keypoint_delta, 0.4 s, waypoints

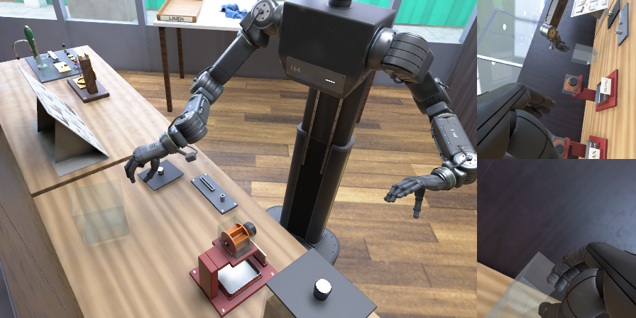R -244 649 671, -35 92 -19, -86 -39 -33, 22, tips 13 22 104, 20 56 105, 5 57 105, -8 33 56, -18 32 50. L 473 660 607, -47 69 -55, 88 45 -17, 81, tips 13 10 103, 18 -89 104, 3 -90 105, -11 -90 102, -24 -88 86. Camera 880, 3 64 76, 100 -5 0

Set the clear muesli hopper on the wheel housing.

R461515498484498510477489510t500500500i500500500m500500500r500500500l500500499 L500500500
